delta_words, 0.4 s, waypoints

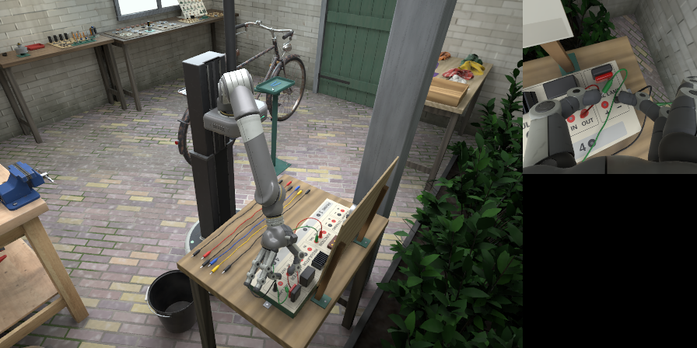R 86 936 708, 19 81 -55, -87 -13 -48, 26, tips 0 -26 158, 30 121 161, 0 23 160, -30 124 157. Base. Camera 1039, 0 59 81, 100 -1 0

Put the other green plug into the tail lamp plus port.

R right 6 down 10 near 16 tipaway 8 ccw 12 tipleft 1 close 1t500500501i500502498m500500500r500501499 B500500500
